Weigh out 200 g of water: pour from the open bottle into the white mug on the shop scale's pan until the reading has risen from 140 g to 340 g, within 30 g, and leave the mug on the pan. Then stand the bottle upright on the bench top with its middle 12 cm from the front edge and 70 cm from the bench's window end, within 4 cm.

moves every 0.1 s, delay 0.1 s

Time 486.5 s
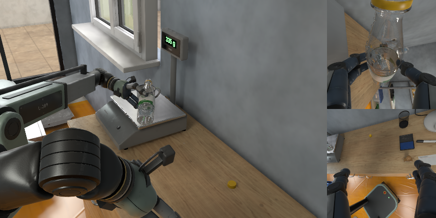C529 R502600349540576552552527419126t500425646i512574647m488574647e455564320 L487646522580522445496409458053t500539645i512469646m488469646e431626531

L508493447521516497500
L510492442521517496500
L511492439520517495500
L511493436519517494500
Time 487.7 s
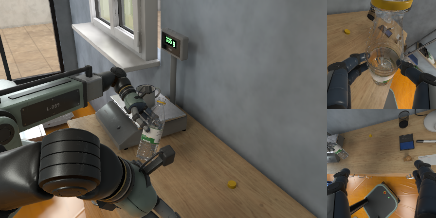C529 R502600349540576552552527419126t500425646i512574647m488574647e455564320 L496644465553548430447454428053t500539645i512469646m488469646e449612486

L510511448513519488500
L509514453512519488500
L509517457512519487500
L508520461511519487500
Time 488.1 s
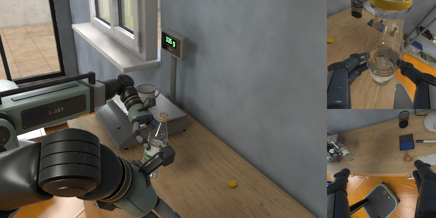C529 R502600349540576552552527419126t500425646i512574647m488574647e455564320 L498648449545552427428472436053t500539645i512469646m488469646e454614475

L507524464510519486500
L505532466509520486500
L504539469508519486500
L502543475506515489500
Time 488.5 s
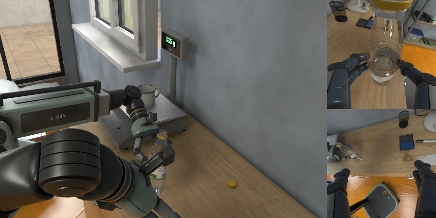C529 R502600349540576552552528419126t500425646i512574647m488574647e455564320 L500657438538553424414491451053t500539645i512469646m488469646e459620468

L501541483504510492500
L500532491503506496500
L499521496
hold
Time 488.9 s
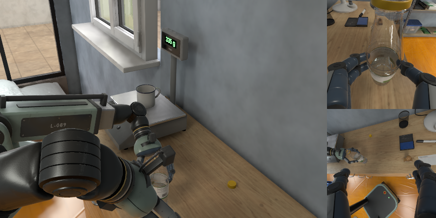C529 R502600349540576552552528419126t500425646i512574647m488574647e455564320 L501669432533554422408500461053t500539645i512469646m488469646e461629465

L499504499
hold
hold
L500500499t500476495i500518496m500518496
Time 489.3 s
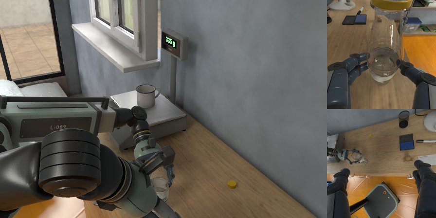C529 R502600349540576552552528419126t500425646i512574647m488574647e455564320 L500671432533554423408501461053t500539645i512469646m488469646e461630465

Lt500492499i500506499m500506499
Lt500501500i500499500m500499500
L500500500t500503500i500497500m500497500
L499498503t500504500i500496500m500496500
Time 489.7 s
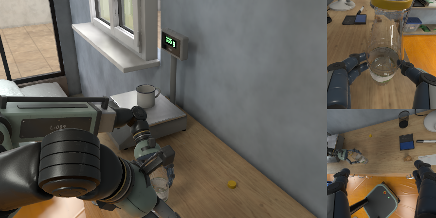C529 R502600349540576552552528419126t500425646i512574647m488574647e455564320 L500671432533554423408501461058t500541645i512467647m488466647e461630465

L497494507t500516500i500480500m500480500
L494487514t500529499i500465498m500467498
L491479520t500530500i500467500m500467500
L488469526t500518500i500480500m500480500
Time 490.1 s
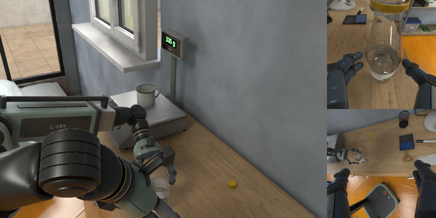C529 R502600349540576552552528419126t500425646i512574647m488574647e455564320 L499669435533554423408501461104t500563646i512441647m488442647e460628468

L486461529i500490500m500490500
L487455529t500501500i500497500
L488455527
L491461521
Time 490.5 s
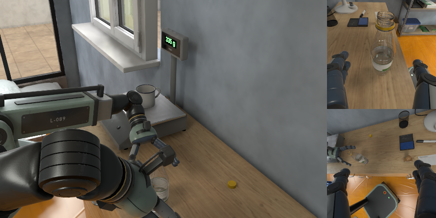C529 R502600349540576552552528419126t500425646i512574647m488574647e455564320 L496657444533554423408501461126t500575646i512426647m488426647e457618475

L493470514
L496482507
R500499499 L498491503
hold
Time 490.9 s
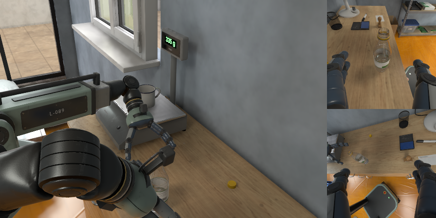C529 R502600349540576552552528419126t500425646i512574647m488574647e455564320 L493649448533554423408501461126t500575645i512426647m488426647e456612478

hold
hold
hold
hold
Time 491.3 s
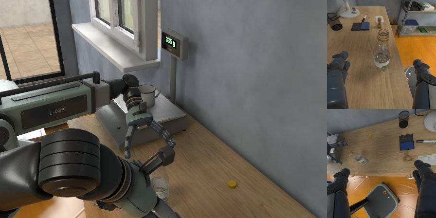C529 R502600349540576552552528419126t500425646i512574647m488574647e455564320 L493648449533554423408501461126t500575645i512426647m488426647e456612478

hold
hold
hold
L500499500
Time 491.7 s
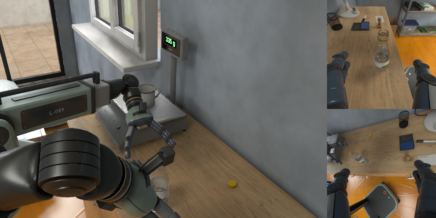C529 R502600349540576552552528419126t500425646i512574647m488574647e455564320 L493648449533554423408501461126t500575645i512426647m488426647e456612478

hold
hold
hold
hold
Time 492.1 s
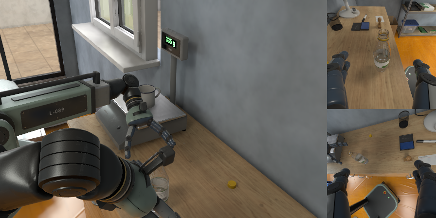C529 R502600349540576552552528419126t500425646i512574647m488574647e455564320 L493648449533554423408501461126t500575645i512426647m488426647e456612478

hold
hold
hold
hold
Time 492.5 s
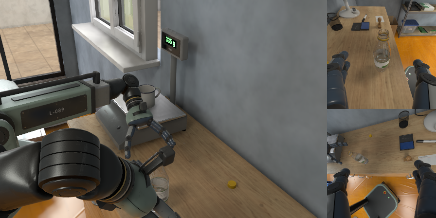C529 R502600349540576552552528419126t500425646i512574647m488574647e455564320 L493648449533554423408501461126t500575645i512426647m488426647e456612478

hold
hold
hold
hold
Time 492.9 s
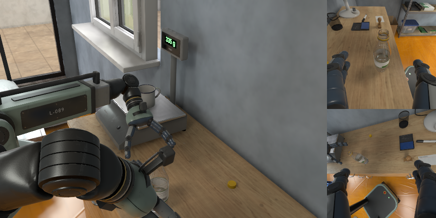C529 R502600349540576552552528419126t500425646i512574647m488574647e455564320 L493648449533554423408501461126t500575645i512426647m488426647e456612478

done
